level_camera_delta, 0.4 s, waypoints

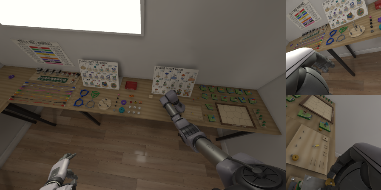R 317 856 378, 0 100 0, 90 0 -44, 9, tips 15 36 124, 22 62 126, 5 58 125, -12 43 56, -28 39 51. L -381 690 -34, 0 100 0, 47 0 -88, 96, tips 15 12 123, 26 -105 124, 5 -106 125, -16 -106 122, -40 -102 103. Base. Head -28 58. Camera 961, 0 85 53, 100 0 0

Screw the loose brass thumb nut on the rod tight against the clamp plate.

R500500500500485500499t500500500i500500501m500500499r500500500l500500500 L500500500
